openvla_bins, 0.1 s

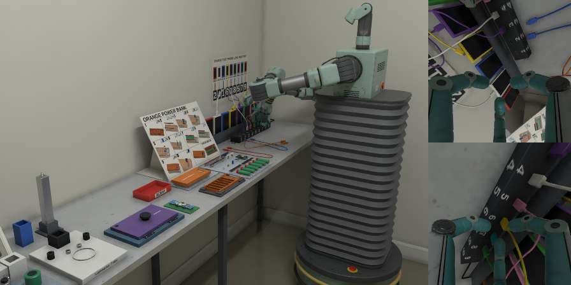R 261 -118 2504, -35 81 48, -77 -54 35, 31, tips 0 -23 132, 20 12 133, -20 12 132. L 193 -200 2274, -54 63 56, 64 74 -21, 36, tips 0 26 133, 22 -13 132, -22 -13 132. Base. Camera 679, 0 -96 -29

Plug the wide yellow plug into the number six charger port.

123 131 132 128 128 128 56 128 128 128 128 128 128 128 128 128 128 128 128 128 128 128 64 128 128 128 128 128 128 128 128 128 128 128 128
